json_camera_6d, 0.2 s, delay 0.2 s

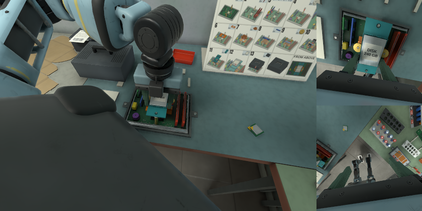R 306 71 51, 0 59 81, 73 55 -40, 110. L 0 -9 405, -1 59 81, 99 13 -9, 60. Base. Head 43 54. Camera 399, 0 -59 -81
{"right": {"position": [0.306, 0.071, 0.051], "rotation": [0.685, -0.588, 0.430, 0.728, 0.554, -0.403], "gripper": 0.110}, "left": {"position": [0.000, -0.009, 0.405], "rotation": [0.163, -0.796, 0.583, 0.987, 0.135, -0.092], "gripper": 0.060}, "base": [0.000, 0.000, 0.000], "head": [0.755, 0.941]}

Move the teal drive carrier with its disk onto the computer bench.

{"right": {"position": [0.306, 0.071, 0.051], "rotation": [0.685, -0.588, 0.430, 0.728, 0.554, -0.403], "gripper": 0.110}, "left": {"position": [0.000, -0.011, 0.403], "rotation": [0.163, -0.796, 0.583, 0.987, 0.135, -0.092], "gripper": 0.053}, "base": [0.000, 0.000, 0.000], "head": [0.755, 0.941]}
